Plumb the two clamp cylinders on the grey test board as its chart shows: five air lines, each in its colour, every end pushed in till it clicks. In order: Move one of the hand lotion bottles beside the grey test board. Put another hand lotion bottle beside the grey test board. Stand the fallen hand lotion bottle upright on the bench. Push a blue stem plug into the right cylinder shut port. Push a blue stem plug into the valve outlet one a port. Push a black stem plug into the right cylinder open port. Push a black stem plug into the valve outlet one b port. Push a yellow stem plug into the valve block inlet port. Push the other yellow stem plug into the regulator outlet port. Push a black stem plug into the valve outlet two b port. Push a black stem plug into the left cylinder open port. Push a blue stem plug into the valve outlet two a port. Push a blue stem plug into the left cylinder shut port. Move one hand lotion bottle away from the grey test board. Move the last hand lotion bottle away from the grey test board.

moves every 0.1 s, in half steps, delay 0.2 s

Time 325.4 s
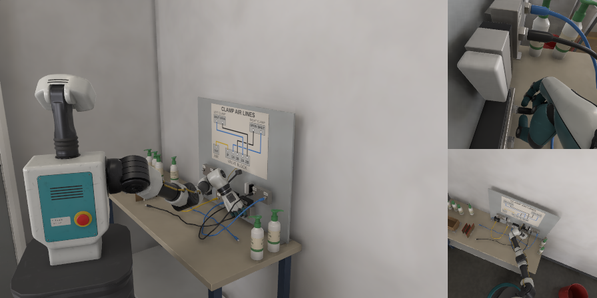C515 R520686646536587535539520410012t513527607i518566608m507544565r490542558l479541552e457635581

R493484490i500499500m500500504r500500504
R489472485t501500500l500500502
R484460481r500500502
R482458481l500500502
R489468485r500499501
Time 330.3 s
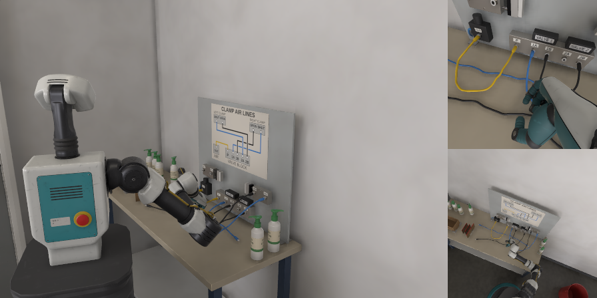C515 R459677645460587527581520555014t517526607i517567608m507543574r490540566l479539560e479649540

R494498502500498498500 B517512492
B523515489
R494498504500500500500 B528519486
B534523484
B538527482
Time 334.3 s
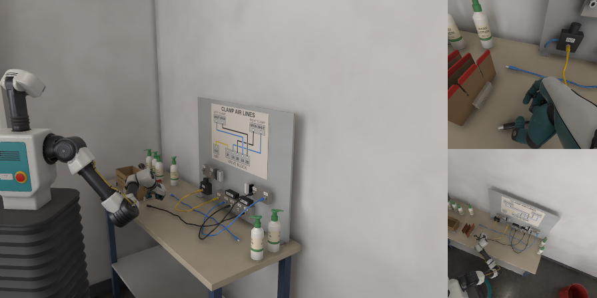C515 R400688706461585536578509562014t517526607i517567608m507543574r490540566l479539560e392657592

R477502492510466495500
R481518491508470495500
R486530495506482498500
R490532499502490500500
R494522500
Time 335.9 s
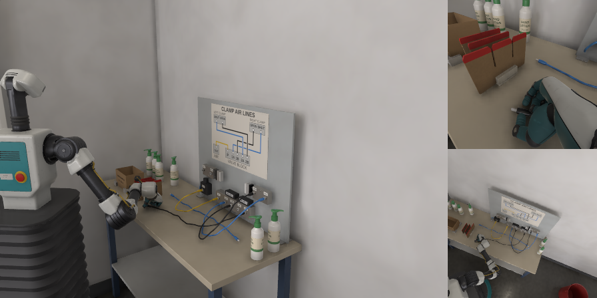C515 R395702707454584529553500585005t518532605i518561606m506543572r490540564l479539558e389659592

Rt500502502i500497502
Rt500503501r500500502
Ri501495500
Rt500504500i500500499l500500501
Rt500499500i500499499
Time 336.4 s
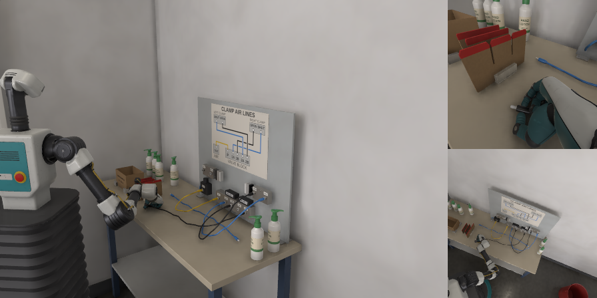C515 R395702707455584530553499584002t518534606i518559608m506543573r490540565l479539559e388659592

Rt500503498i501495498m500501500r500501500l501500500
Rt500508495i502489495m500500498r500501498l500500498
Rt501512494i502487493m500500497r500500497
Rt501512494i502488493m500500497r500500497l500500498
Rm500500497r500500497l501501498
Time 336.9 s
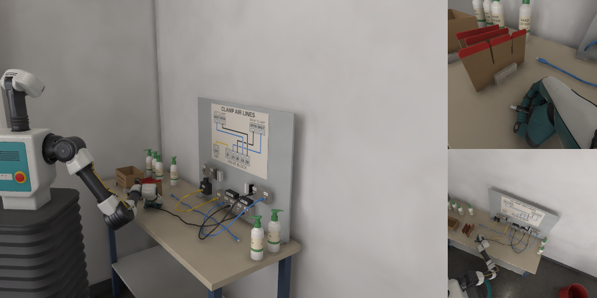C515 R395702707455584529553499585000t518535605i519557607m507543571r490540563l479539557e388659593

R498504496m500500497l501501498
R498496498500502504500m500500497r500500497l500500498
R496486498503502508500i502488494m500500497l500500498
R496474498507500513500m500500497r500501497l500500498
R498466498511500517500t500509496i500491496l500501498
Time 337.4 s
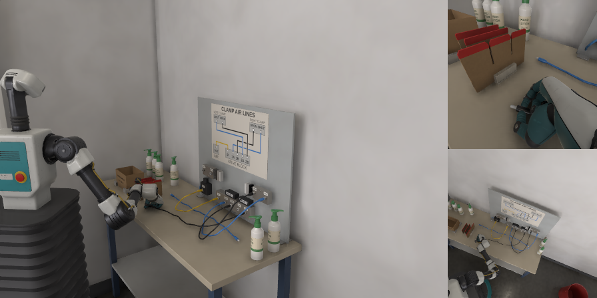C515 R395702707453583530554500584000t518536606i520557607m507543566r490540559l479540554e389659592

R500466498516500523500t500506497i496495498m500501498r499501498l500501498
R498466500518500527500t501506497r499501498
R498470500516500525500i500494497m500501499l500501499
R498474500514500521500r500502499
hold
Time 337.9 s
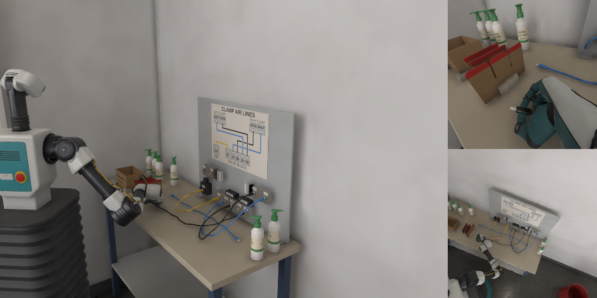C515 R394694707438568539554500584001t517535607i519557608m507544563r490542556l478541551e398651588

R498492500502500506500
hold
hold
hold
hold
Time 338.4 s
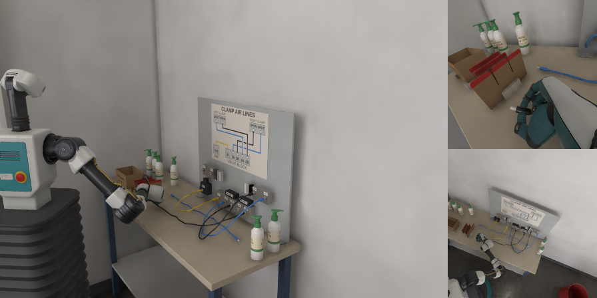C515 R394692707434563542554500584001t517535607i519557608m507545563r490543556l478542551e400649587

hold
R496500500
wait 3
R512492505496506500500
R527486510490514501500
R543478517486522501500
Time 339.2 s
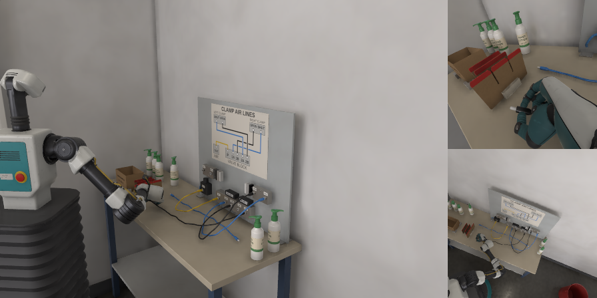C515 R395692707435563542555501584001t517535607i519557608m507545563r490543556l478542551e400649587

R554476520484530501500
R564472521486534501500
R568470519486538501500t502508496i501493496
R570466517488540501500t502507497i501494497
R569466515490540501500t501508496i501493496
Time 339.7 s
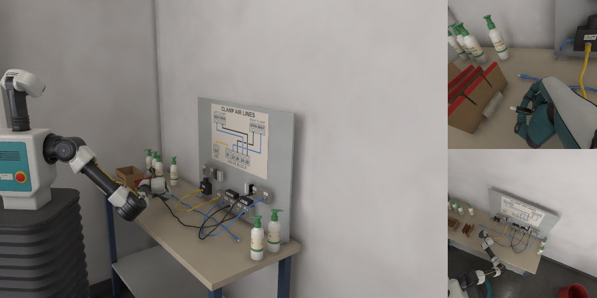C515 R410686712445568549574512566001t517535606i519557608m507545563r490543556l478542551e402648592

R569466513490540501500t501510495i501491495
R567468511492540501500t501511495i501490495
R565468507492542501500t501512494i502489494
R564470503492542503500t502513493i503488494
R564470499490540503500t502514492i503488493
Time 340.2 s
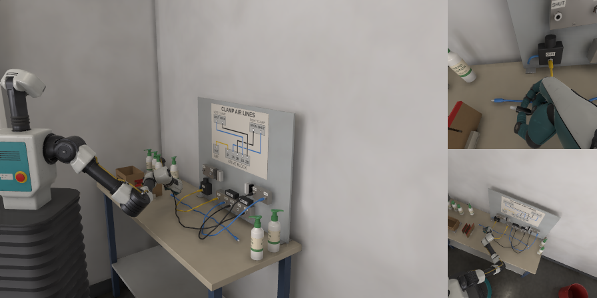C515 R428679715464572560592517535000t517535606i519556608m507545563r490543556l478542551e404646598

R564472495490540503500t502512494i502489494
R563474491490540503500t501511495i502491495
R563474489490542503500t501512494i502490494
R561474489490542501500t502511494i502491495
R557472488492540501500t502509495i502492496
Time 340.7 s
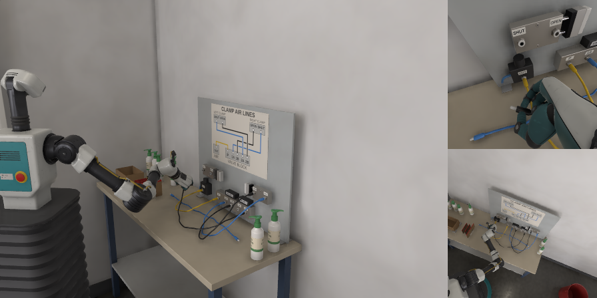C515 R446673714484576563598522499000t517535607i519556608m507545563r490543556l478542551e405645607

R555474486492540501500t502511494i502491495
R555472482492540501500t501512494i501489494
R549472480492542501500t501511494i501491494
R544472478492542501500t501512494i502490494
R538472479492542503500t502513493i503488493
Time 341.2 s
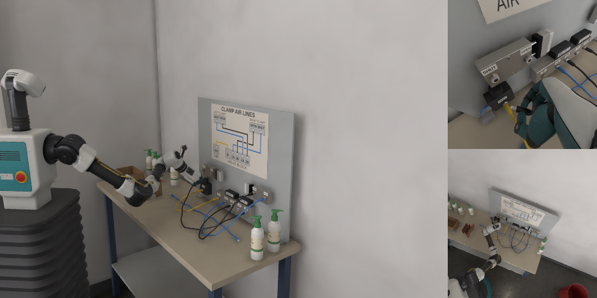C515 R462667710505580560591521464000t517535606i519556608m507545563r490543556l478542551e403644619

R532470477492540503500t502514492
R526468476490540503500t502512493i502489494
R520470474490540503500t502513493
R514472477492536501500t502514492i503488493
R509476481492530501500t501512494i502489494
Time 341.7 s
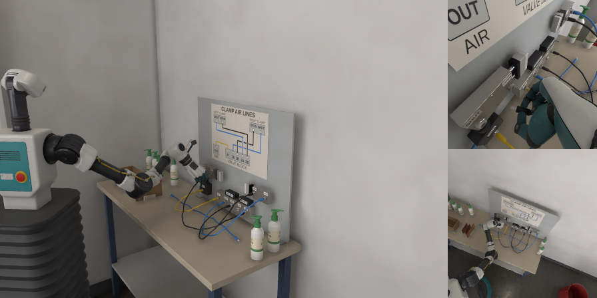C515 R471660704522585549572520433000t517535606i519556608m507545563r490543556l478542551e400640632

R503478486494524502500t501511495i502491495
R499482488494516502500t501507497i501494497
R497490492496508500500
hold
hold
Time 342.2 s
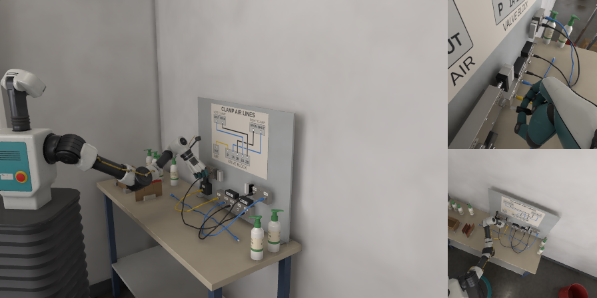C515 R473657701529587539558517420001t517535607i519556608m507545563r490543556l478542551e399636640

hold
hold
R498494496
hold
R500494494
hold
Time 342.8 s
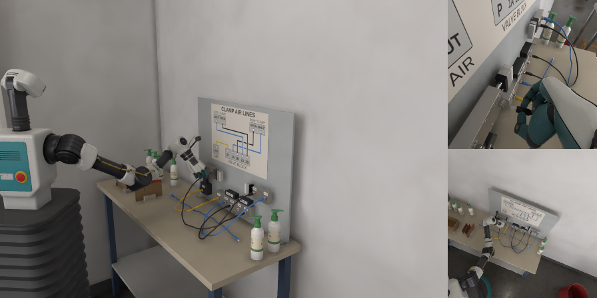C515 R473657701529587539558517420001t517535607i519556608m507545563r490543556l478542551e399636640

hold
hold
R504498504502502500500
R511500509
R511498509
R508496505
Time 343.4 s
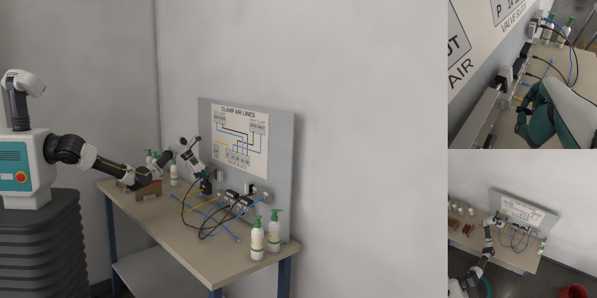C515 R474657701529587540557517420001t517535607i519556608m507545563r490543556l478542551e398635641

R504494502
R500492500
hold
R498492498
R500492500
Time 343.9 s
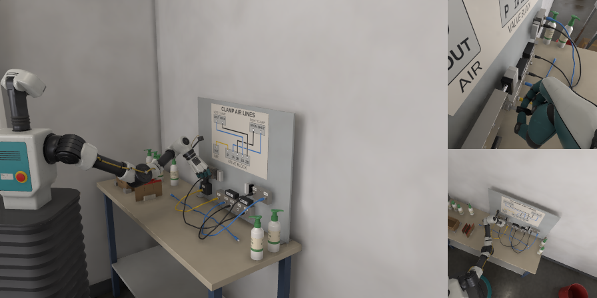C515 R476657703529587540557517420001t517535607i519556608m507545563r490543556l478542551e398633643

hold
hold
Rt501508495i501493496
Rt502510495i502491496
Rt502511494i502490494
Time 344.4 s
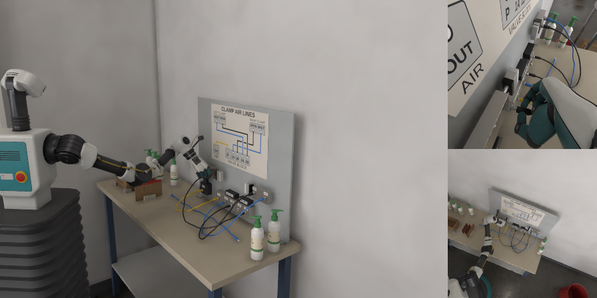C515 R476656703529587540557517420001t516535607i518556608m507545563r490543556l478542551e398633644

Rt502512494i502489494
Rt502513493i502488493
Rt502514492i503487492
R498494500500506500500t503520488i503482488
R498492504502514500500t503520487
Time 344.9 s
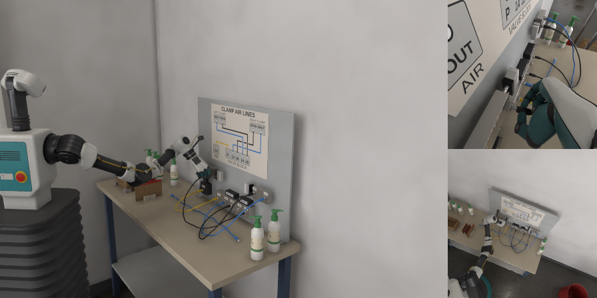C515 R476656703529587540557517420000t517535606i520557608m507545563r490543556l478542551e398633643

R500492504500518500500t503516491i503485491
R504492506500514498500t503517489i503484489
R508492505500512498500t504519488i504482488
R508494505502512500500t505520487i504481487
R509492507502514500500
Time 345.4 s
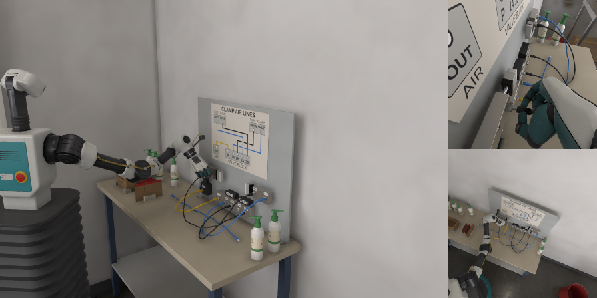C515 R477656704533587536549517414000t515536606i519557608m507545563r490543556l478542551e396628650

R511492507500516498500
R511494509500516498500
R511494509500514498500
R509494507
R506494506500504498500
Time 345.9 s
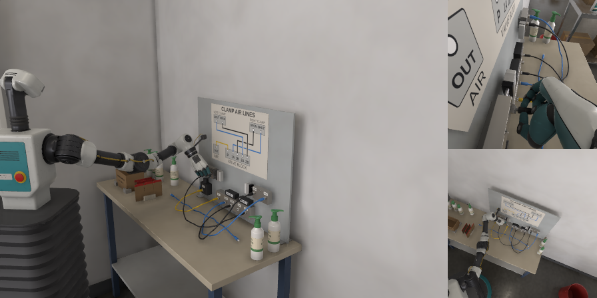C515 R478656705538587532537517409000t513536606i519557608m507545563r490543556l478542551e393619658

hold
hold
hold
R500494498
R494494494t507517490i504482489
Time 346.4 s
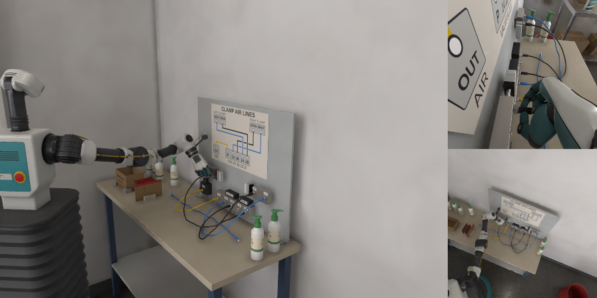C515 R478656706539587530535517408000t512537606i519557608m507545563r490543556l478542551e393616659

R491494493t507516491i503483490
Rt506516491i503484490
Rt505510494i502490493m500500502r500499502l500499501
Rt504500498i500501497m500499507r500499504l501498503
Rt503492501i499510500m500499507r500497507l501498507
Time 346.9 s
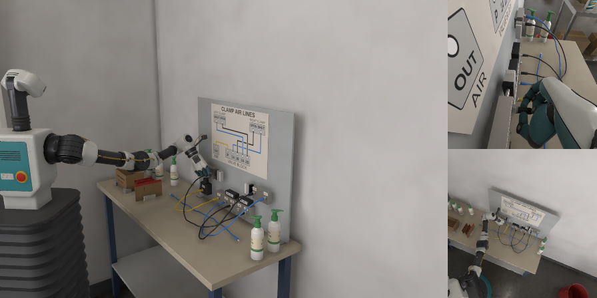C515 R478656705539587531535517408000t514536606i519556608m507545563r490543556l478542551e393621657

Rt503492501i499511500r500498507l500499504
Rt501491502i498509501m499500506r500499505
Rt500497499i499503500l500500502
R498496496m500500503r500500502
R498494496t500501499i500499500
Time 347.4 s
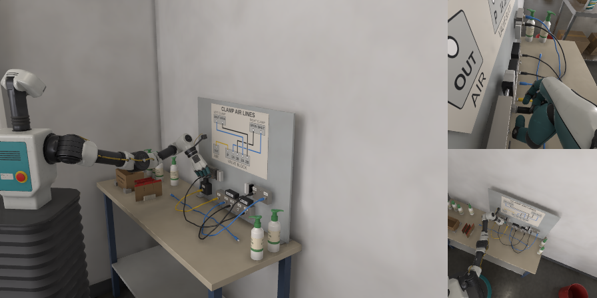C515 R478656705539587531535517408014t517526607i517568608m506543573r490540565l478540557e393621657

R491484493l501500501
R485472487
R481460483
R479456484
R483468487
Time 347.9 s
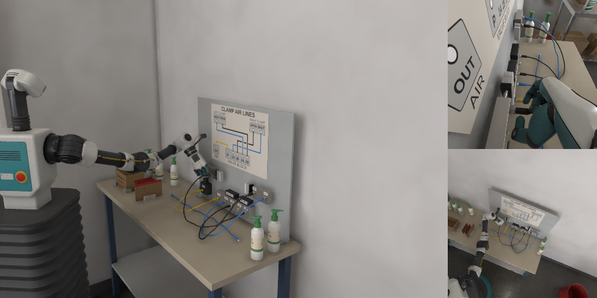C515 R476653704539587531535517408014t517527606i517567608m506543574r490540566l479539559e394624655

hold
hold
hold
R498496498
R492488499502496500500
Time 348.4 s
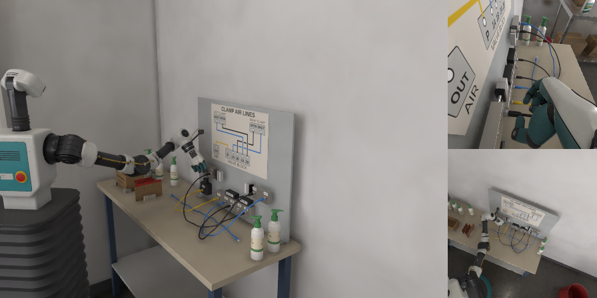C515 R474648702539587531535517408014t517527606i517567608m506543574r490540566l479539559e395625653

R480476500502492498500
R470474506502484498500
R464484521502474496500
R460498533502466494500
R459510541502462494500
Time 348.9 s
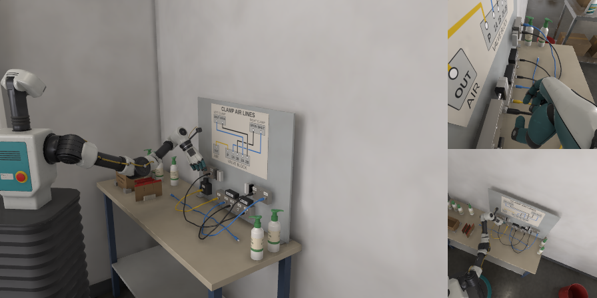C515 R470645704538586535542517411014t517527606i517567608m506543574r490540566l479539559e394629650

R457518543502462494500
R455522544502460494500
R453526542502460494500
R451530540502460496500
R451532540500460496500
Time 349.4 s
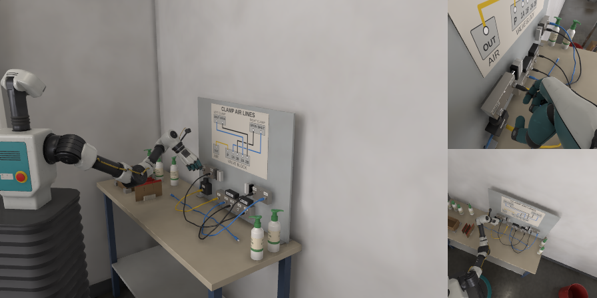C515 R460649715528584546570515430014t517527606i517567608m506543574r490540566l479539559e390639646

R449536542500458496500
R449540542500458496500
R447546540500460496500
R447548538500460496500
R449546536500460498500
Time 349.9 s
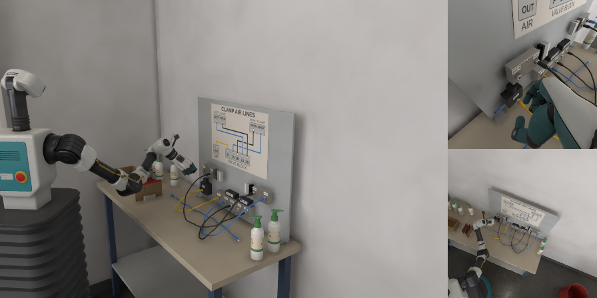C515 R447659726513583554590512459014t517527606i517567608m506543574r490540566l479539559e384647642

R450544534500460498500
R454542530500460498500
R458538525498460498500
R464532521498460498500
R465530519500460498500
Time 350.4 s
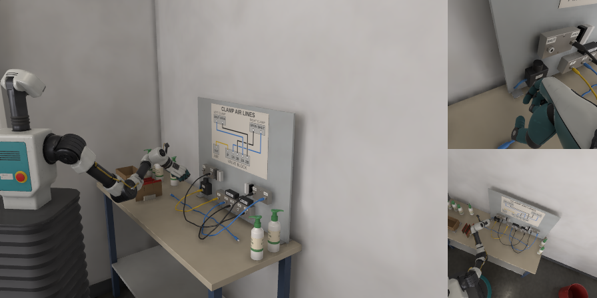C515 R434672736496584554599510493014t517527606i517567608m506543574r490540566l479539559e380652639

R467528517500460498500
R471524514500460498500
R473520514502460498500
R477520512504460496500
R477522510506460496500
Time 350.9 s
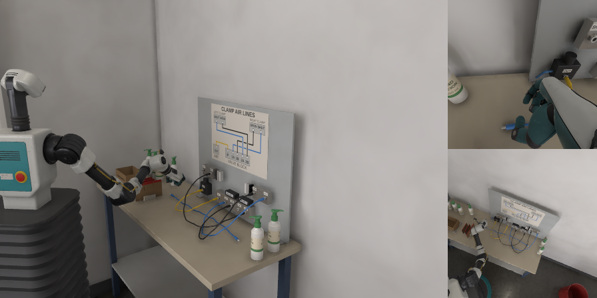C515 R426680740479585549596508528014t517527606i517567608m506543574r490540566l479539559e380654636

R479526508506462494500
R483532507506468494500
R486536505506478496500
R490538501504486498500
R494530498
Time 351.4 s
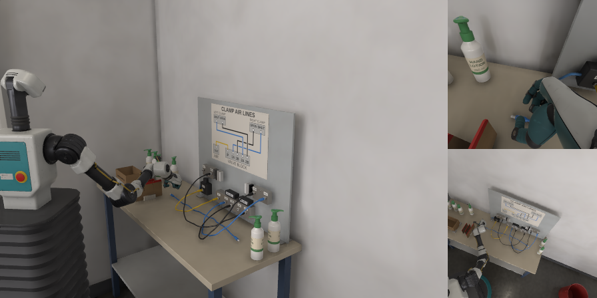C515 R421688743468584543583502556014t517527606i517567608m506543574r490540566l479539559e381654634

R496512498502498498500
R498500498
hold
hold
R504512502t500501500i500498500
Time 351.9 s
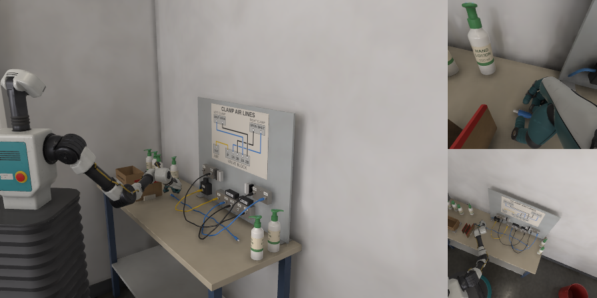C515 R420693743467584543580500560014t517527606i517567608m506543574r490540566l479539559e381655634

R508528505t500505499i501494498m500500498r500500498l500500499
R508538505t500502499i500498499m499500500r500500499l500499500
R506534504t501507498i501494498m500500498r500501498l500500499
R502526502t500499500i500499500m500500501r500500501l500500501
R500514500t501504499i501495499m500500499r500500499l500500499
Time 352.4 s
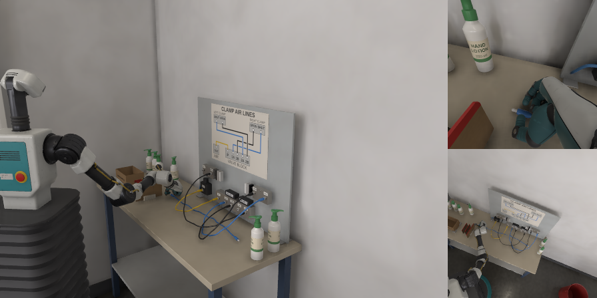C515 R422700744467584543580500560008t517530605i518564607m506543573r490540565l479539559e379654637

R498506498t500497502i500502502m500500502r500500501l500500501
Ri499503502
R496504496500502502500m500501502r500500502
Rt499504500i500495500
Rt500504500i501495500
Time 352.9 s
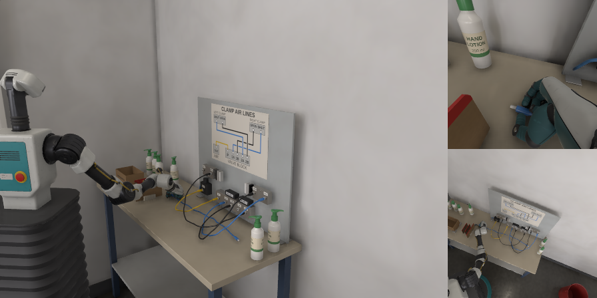C515 R422702745468584544580500560008t518530606i518563608m506543573r490540565l479539559e379653638

Rt500504500i501495500m500500501
Rt500503500i501495500
Rt500498500i500499500
Rt500503498i500495497m500500499r500500499l500500499
Rt501509495i502490494m500500497r500500497l500500497
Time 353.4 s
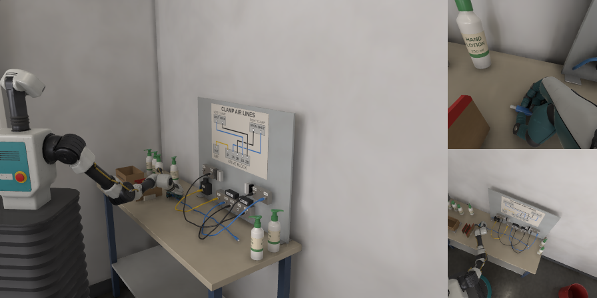C515 R422702745468584544581500559002t518534607i519558608m506544574r490540566l479539559e379654638

Rt501513493i502487492m500500497l501500497
Rt501513494m500500497r500500497
Ri500488493m500500497r500500497l501501498
R496502496i496489494m500500497r500500497l501501498
R496494496502500502500t502513493i498488493m500500497r500500497l500500498
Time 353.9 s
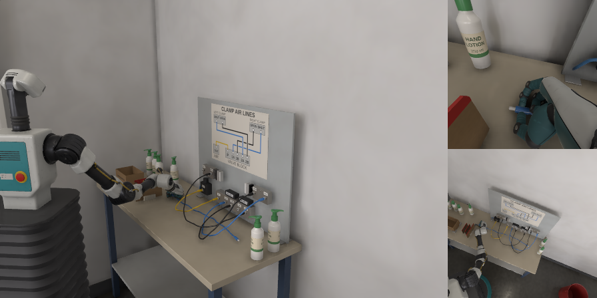C515 R422702745468584544580500559000t517534606i525556607m506544570r490540562l479539556e379653638

R496484496506500506500m500500497l500500498
R498472496511500509500m500500497r500501497l500500498
R500464498517500511500t502509495i499491495m500500497l500501498
R498462498521500514500t502506497i500494497m500501498r500501498l500501498
R496464496525500518500m500501498r499501498
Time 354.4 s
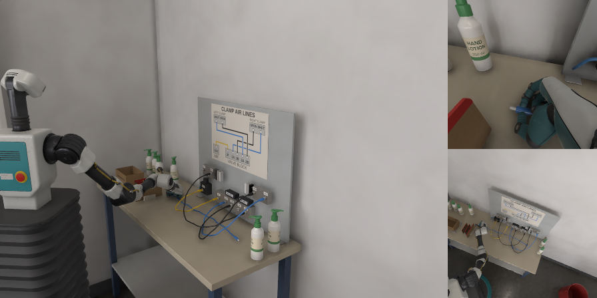C515 R422699745464580548581501559000t516535606i520556607m506544565r490541558l479540553e381654635

R498468498525498518500i501494497m500501499l500501499
R500476498521498516500t501507497i500493497r500501499
R500484498513500509500t501506497r500502499
hold
R496494498
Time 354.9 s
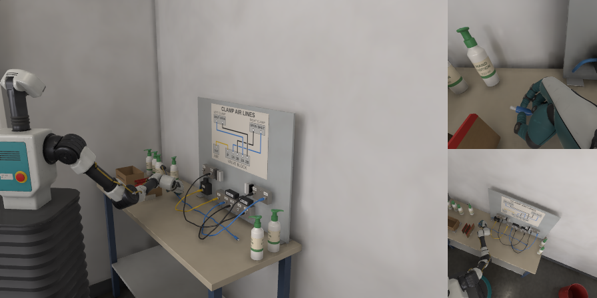C515 R422692745454564562580500560001t517534606i519556608m506545563r490542556l478542551e386654629

hold
hold
hold
R500480496505500508500
R502462494509500515500
R505440492516500521500
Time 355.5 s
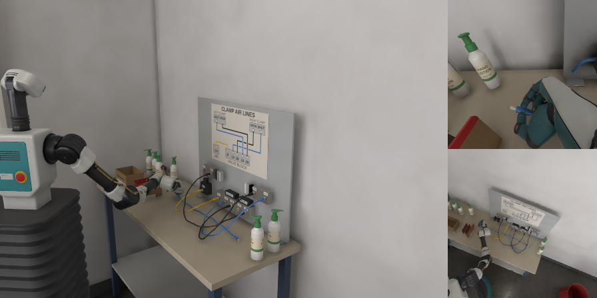C515 R422691745453563563580500560001t517534606i518556608m506545563r490543556l478542551e386654629

R503428490518498525500
R497412490520494531500
R489404491521492532500
R479396490521488534500t501507497i502493496
R471392488519486535500t501508496i502491495
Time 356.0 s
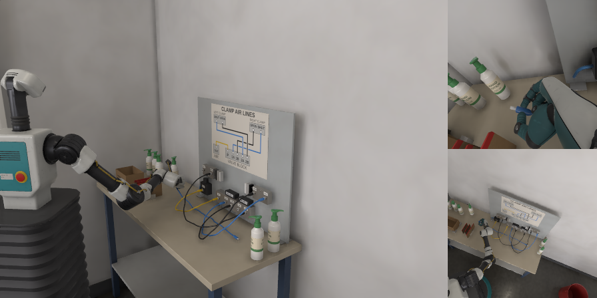C515 R422674744441542569578509562001t517534606i518556608m506545563r490543556l478542551e396650622

R463394487517482533500t501510496i502490494
R455394485514480531500t502511495i501489494
R451396484512476527500t502513494i501488493
R446396482512476525500t503514492i503487492
R444396480512474523500
